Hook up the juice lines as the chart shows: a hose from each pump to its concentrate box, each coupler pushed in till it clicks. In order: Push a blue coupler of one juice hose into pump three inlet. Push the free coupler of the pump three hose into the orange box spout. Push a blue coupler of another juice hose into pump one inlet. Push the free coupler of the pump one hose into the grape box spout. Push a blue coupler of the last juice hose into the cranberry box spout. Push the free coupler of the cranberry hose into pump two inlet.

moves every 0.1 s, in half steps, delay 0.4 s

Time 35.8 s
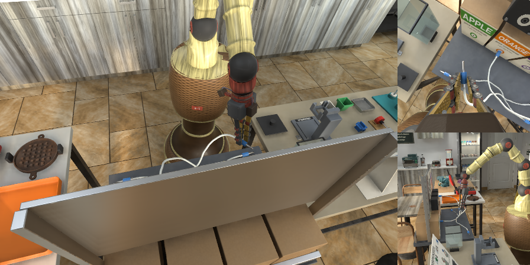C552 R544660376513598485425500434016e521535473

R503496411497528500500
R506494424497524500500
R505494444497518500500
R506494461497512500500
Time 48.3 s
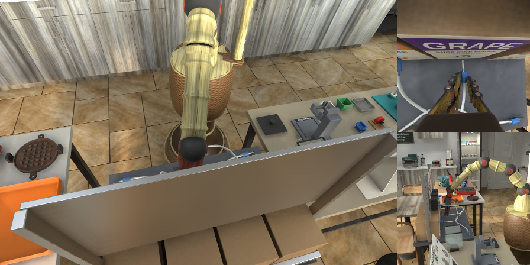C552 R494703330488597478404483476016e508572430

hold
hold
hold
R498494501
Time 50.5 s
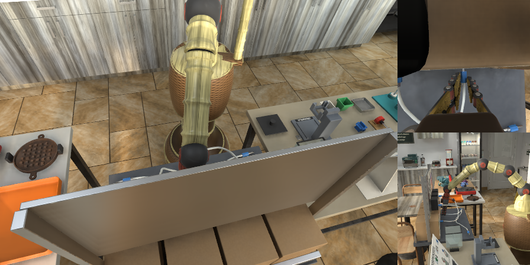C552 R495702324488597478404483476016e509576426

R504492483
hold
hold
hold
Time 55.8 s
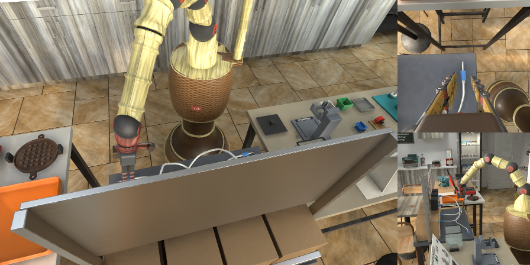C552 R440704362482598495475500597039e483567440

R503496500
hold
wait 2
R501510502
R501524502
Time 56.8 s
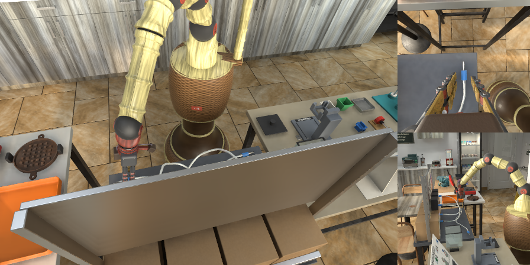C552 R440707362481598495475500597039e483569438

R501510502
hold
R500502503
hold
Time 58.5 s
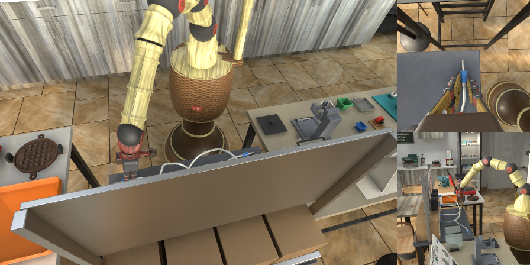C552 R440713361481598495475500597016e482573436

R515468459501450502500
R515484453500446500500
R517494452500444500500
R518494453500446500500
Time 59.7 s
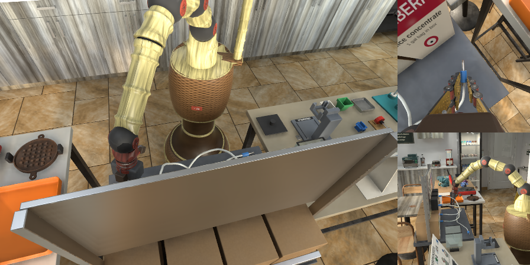C552 R449702337495598482403500526016e483575431

R511500467498462501500
R508500478500476500500
R505498490499488498500
hold
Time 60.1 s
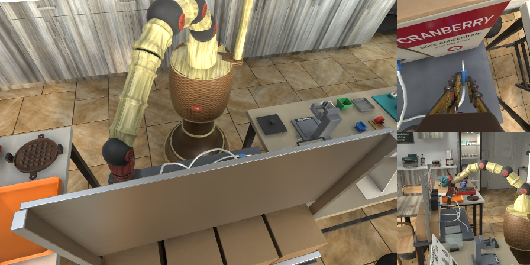C552 R452702326503598481401500487016e482584426

hold
hold
hold
hold
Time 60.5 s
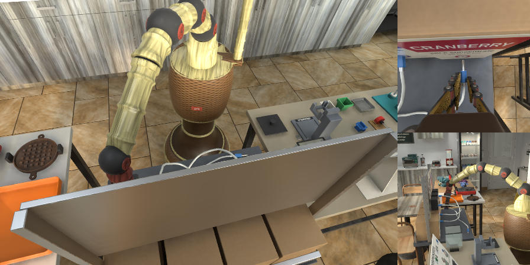C552 R453703322505598482403500475016e481587424

R503494497
R505492493
R504490492
R504492492
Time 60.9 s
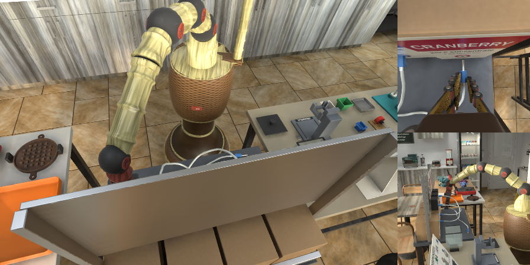C552 R453703323505598482403500476016e481587424

R505494493
R504496492
R502496490
R504498489
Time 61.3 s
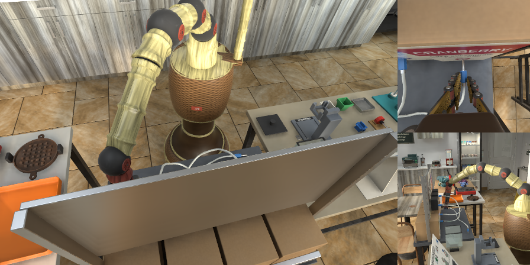C552 R454702320505598482403500476016e482588423

R504496492
R504496492
R504496489498500501500
R504496486
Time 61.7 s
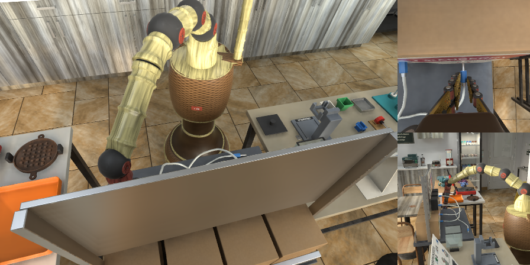C552 R454702318505598482403501475016e482590422

R504496486497500500500
R505496488
R504494483494502500500
R504494481
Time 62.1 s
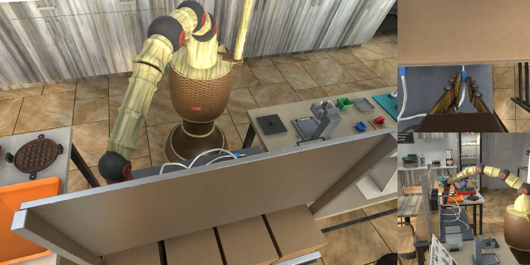C552 R455702316505598482403500475016e482592421

R506494476
R506494476
R504494483
R504494486
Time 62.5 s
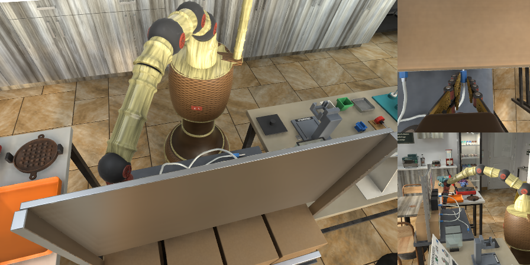C552 R455702315505598481403501475016e482594420

hold
hold
R502496496498500501500
R500498503501500502520
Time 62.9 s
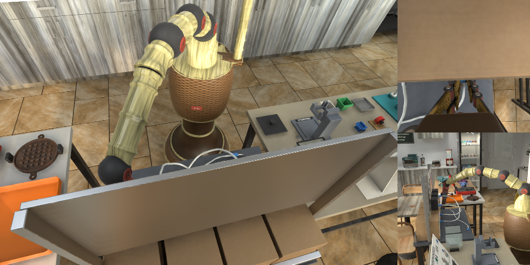C552 R456702313505598481403501476016e483596419

R500498506
hold
R501498504
hold
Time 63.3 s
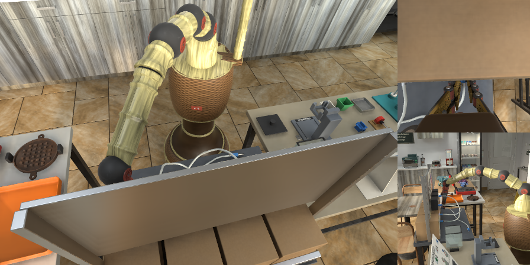C552 R456702313505598482403500475016e483596419

hold
hold
hold
hold
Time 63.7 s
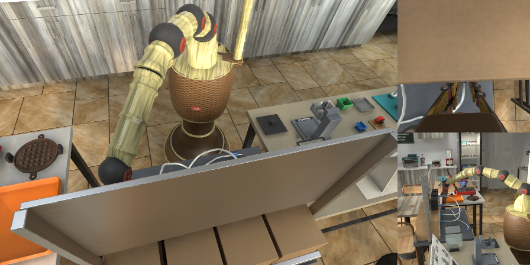C552 R455702313505598482403500475033e483595419

hold
R499480514
R495462528500500500504
R493446548500498500500
R496444566501494502500
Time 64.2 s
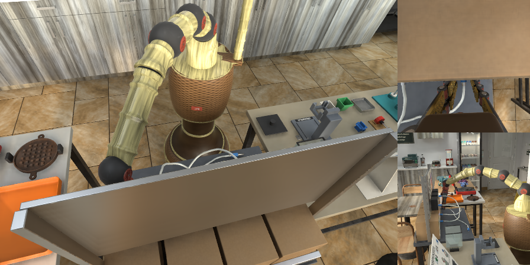C552 R455702313505598482403500476036e483595419

R504454583501486502500
R513470593502480499500
R519482599502478499500
R521488603503476500500
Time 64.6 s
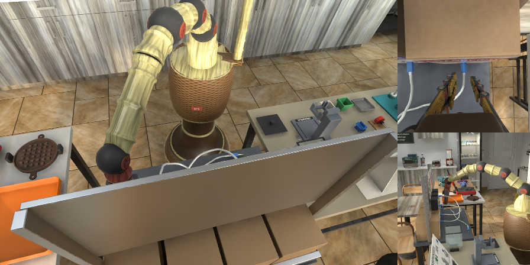C552 R454693323504598482404499473040e483581426

R522490604503476500500
R526490601502474499500
R534488599502472499500
R543490597504468499500
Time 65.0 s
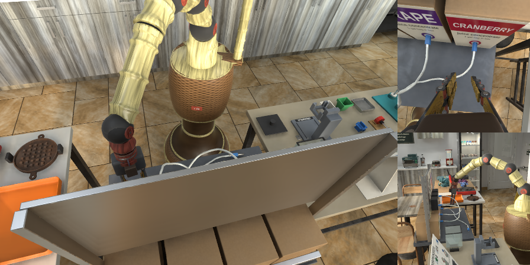C552 R458689344507598483409499458040e485565439

R553492591504464499500
R564494582503462500500
R575494573502460499500
R584494565502458499500
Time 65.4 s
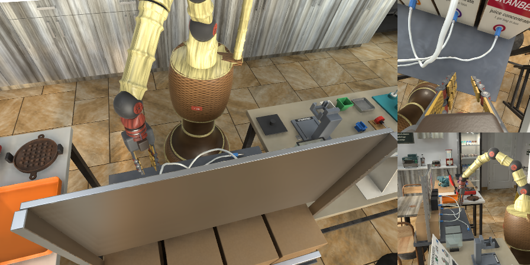C552 R465687366511598484420499440040e488553452

R589496559503458500500
R594496549502458499500
R597502541503458497500
R598506535502460499500
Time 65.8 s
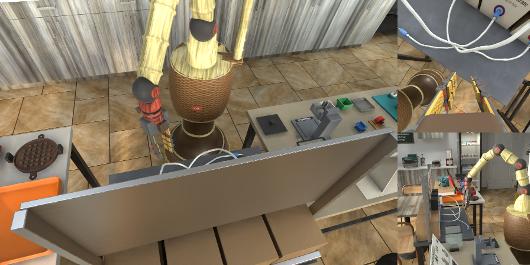C552 R480687382515598488441499419040e495546462

R600512528502462499500
R600516523502464499500
R598524514500466497500
R597528507500470497500
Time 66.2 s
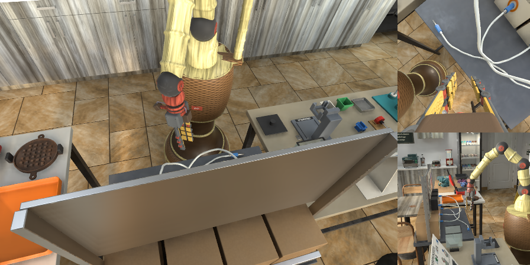C552 R501687391517598494469499405040e504543466

R598534501500474497500
R595536495500476497500
R590536492500480497500
R582534491500482497500
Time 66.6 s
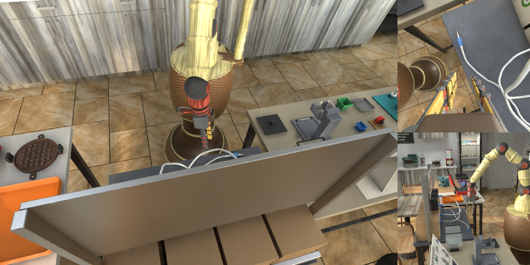C552 R523693395518598499494500400040e513545463

R561526495499486498500
R539516496499492498500
R517506499499496498500
hold
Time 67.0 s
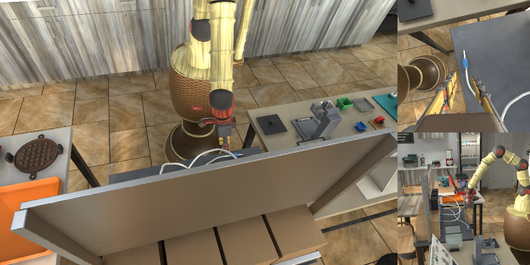C552 R542701393518598503510501401040e522551456

R500496500
hold
hold
hold
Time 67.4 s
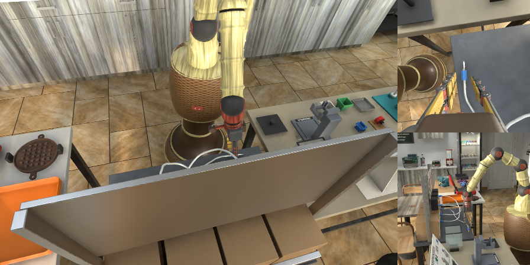C552 R548704393518598503514501401040e525553454

hold
R497496503
hold
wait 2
R497512503
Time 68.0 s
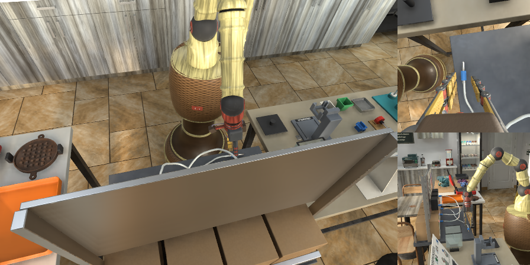C552 R548704393518598503514500401040e525553454

R497524503499500498500
R498528504
R497522503
R498520504
R498516504500500500480
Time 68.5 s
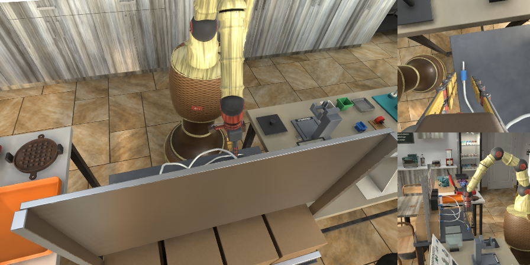C552 R548705393518598503514500401040e525554454

R500510503
R500502500
hold
hold
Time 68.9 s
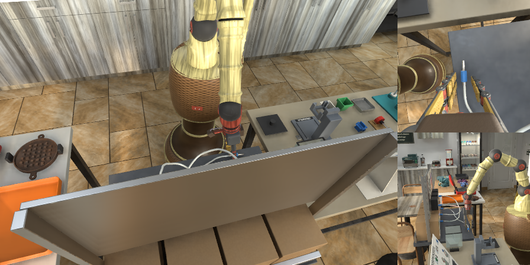C552 R548712393519598503514500401040e525558450

R500500497499500498468
hold
hold
hold
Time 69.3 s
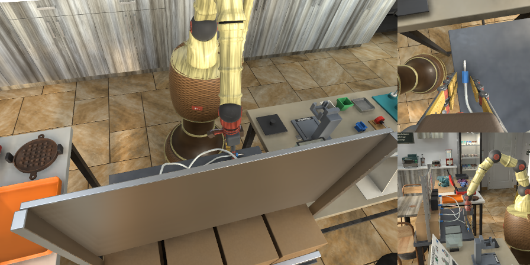C552 R548713393518598503514501401027e526558449

hold
hold
R498478501499502498500
R498454501499506498500
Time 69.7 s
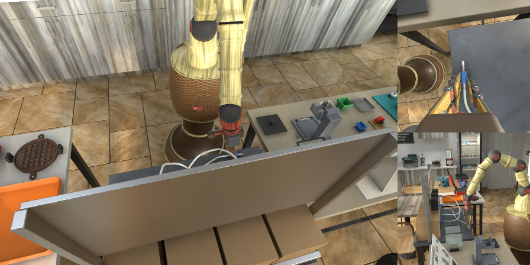C552 R548713393518598503514501401016e526558449

R496430501499508498500
R494418502500512500500
R485408494500522500500
R473406489503532500500
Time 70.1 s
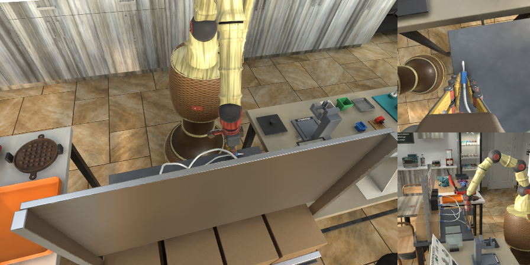C552 R548710393519598502513500401016e525555452

R460404484503540500500
R453402482500544500500
R452400480500548500500
R452402478500550500500
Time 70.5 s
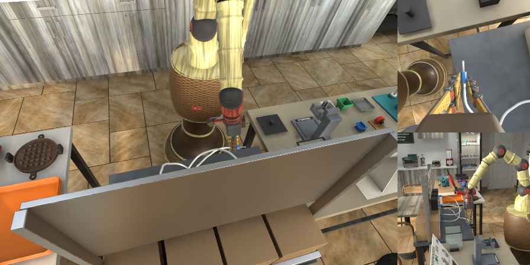C552 R546692392519598499499499400016e522545463

R450406469501550502500
R450412459501550502500
R449418443500552500500
R453428432500552500500
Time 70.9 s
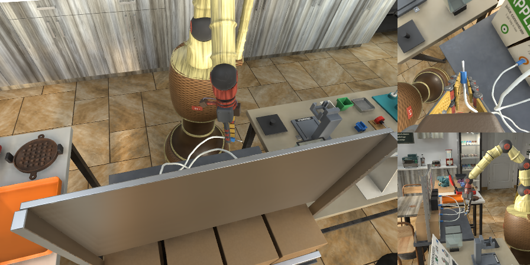C552 R536671388519598493465500406016e517536475

R454442421500548500500
R458456413500546500500
R461468404498544501500
R464476402498540501500
